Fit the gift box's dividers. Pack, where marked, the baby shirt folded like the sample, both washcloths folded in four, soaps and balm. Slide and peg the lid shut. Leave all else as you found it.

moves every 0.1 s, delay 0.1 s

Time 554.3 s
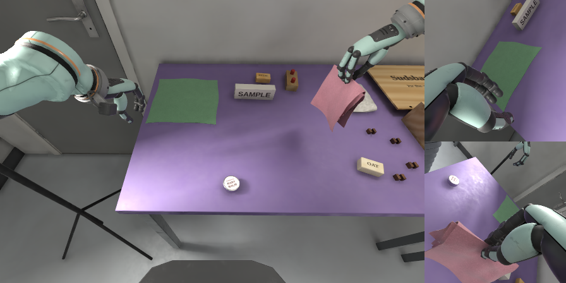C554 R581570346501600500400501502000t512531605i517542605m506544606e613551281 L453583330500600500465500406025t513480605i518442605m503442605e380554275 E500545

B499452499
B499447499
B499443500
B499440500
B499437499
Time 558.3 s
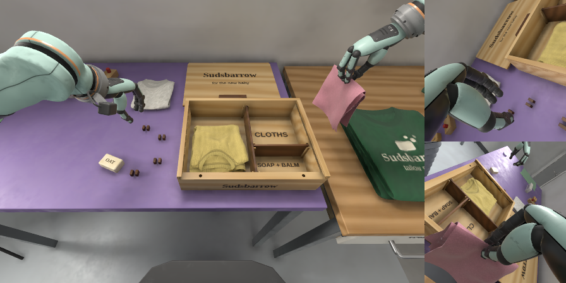C554 R581570346500600500400500502000t512531605i517542605m506544606e613551281 L453583330500600500465500406025t513480605i518442605m503442605e380553274 E500545

hold
hold
hold
hold
hold
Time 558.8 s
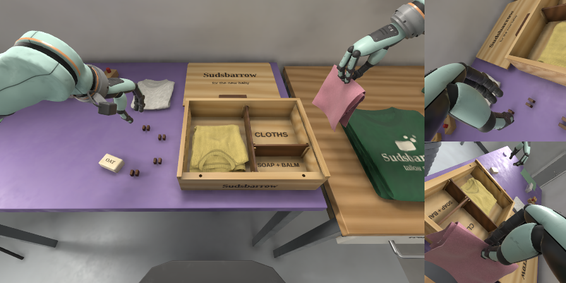C554 R581570346500600500400500502000t512531605i517542605m506544606e612551281 L453583330500600500465500406025t513480605i518442605m503442605e380553274 E500545

hold
hold
hold
hold
hold
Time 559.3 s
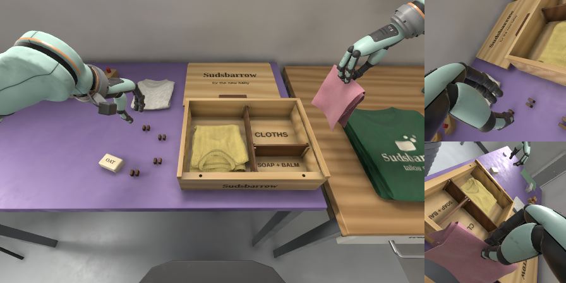C554 R581570346500600500400500502000t512531605i517542605m506544606e612551281 L453583330500600500465500406025t513480605i518442605m503442605e380553274 E500545

hold
hold
hold
hold
hold
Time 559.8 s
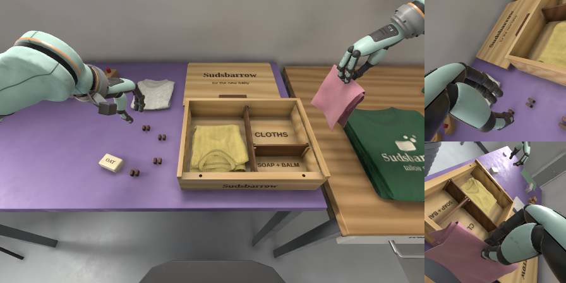C554 R581570346500600500400500502000t512531605i517542605m506544606e612551281 L453583330500600500465500406025t513480605i518442605m503442605e380553274 E500545

hold
hold
hold
hold
hold
hold
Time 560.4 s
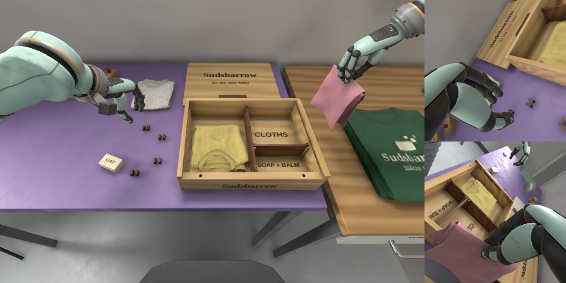C554 R581570346500600500400500502000t512531605i517542605m506544606e612551281 L453583330500600500465500406025t513480605i518442605m503442605e380553274 E500545

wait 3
R500502499
R500507500
R500513502
R499517503500499500500
R499519503
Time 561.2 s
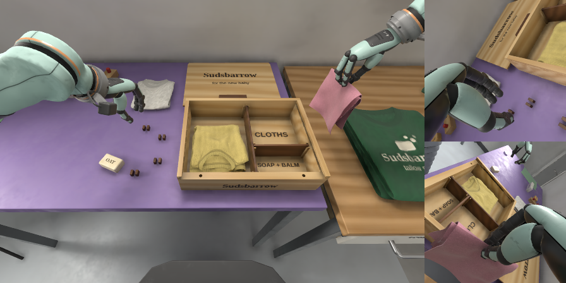C554 R581575347500600500400500501000t512531605i517542605m506544606e612554281 L453583330500600500465500406025t513480605i518442605m503442605e380554275 E500545

R496520502
R491519501
R485516501
R480512500
R478510499
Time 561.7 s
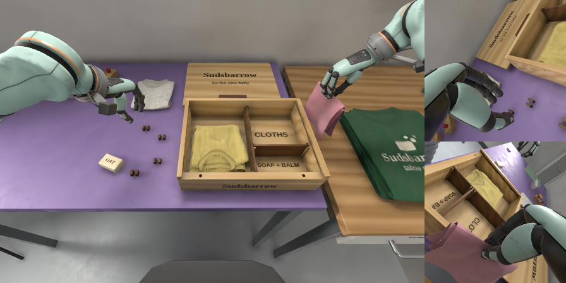C554 R576586349500600500400500501000t512531605i517542605m506544606e609561282 L453583330500600500465500406025t513480605i518442605m503442605e379553274 E500545

R478510498
R479511498
R480513499
R481514499
R481514499
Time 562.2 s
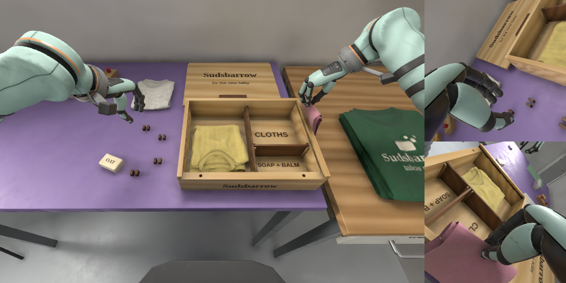C554 R564593349500600500400500501000t512531605i517542605m506544606e606567284 L453583330500600500465500406025t513480605i518442605m503442605e380553274 E500545

R481514499
R481514498
R482515498
R483515499
R483515499
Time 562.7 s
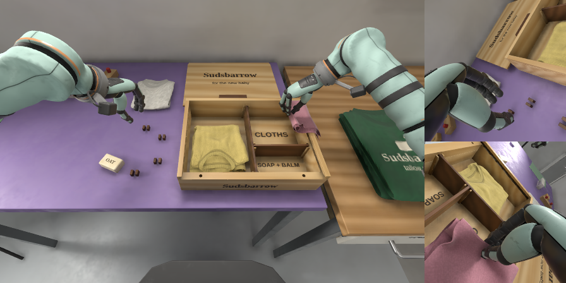C554 R554602349500600500400500501000t512531605i517542605m506544606e602573285 L453583330500600500465500406025t513480605i518442605m503442605e380553274 E500545

R484514499
R485513499
R489509499
R493506498
R496502498
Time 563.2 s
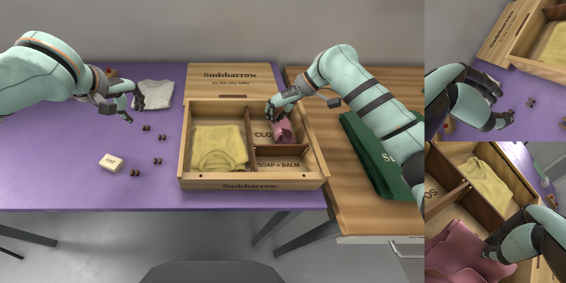C554 R547610349500600500400500501000t512531605i517542605m506544606e598577285 L453583330500600500465500406025t513480605i518442605m503442605e380553274 E500545

hold
hold
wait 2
R499500499
R496502499500499501500
R493505498
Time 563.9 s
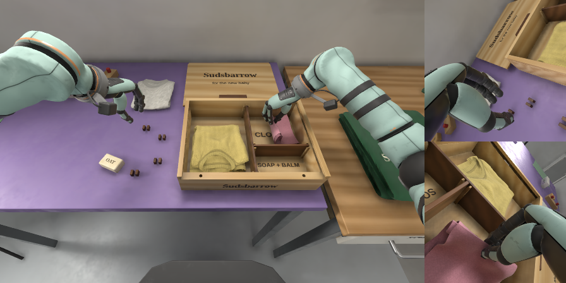C554 R545611349500600500400500501000t512531605i517542605m506544606e597578286 L453583330500600500465500406025t513480605i518442605m503442605e380553274 E500545

R492506498
R491508498
R490510498
R492510498
R495509498
